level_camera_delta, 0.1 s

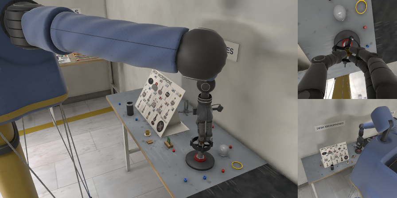R 230 654 892, 0 100 -4, 6 -4 -100, 5, tips 0 -13 175, 15 14 178, -15 15 178. Base. Camera 797, -1 45 89, 100 3 0

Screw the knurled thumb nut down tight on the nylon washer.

R500506499500552500495t500502500i500497499m500495499
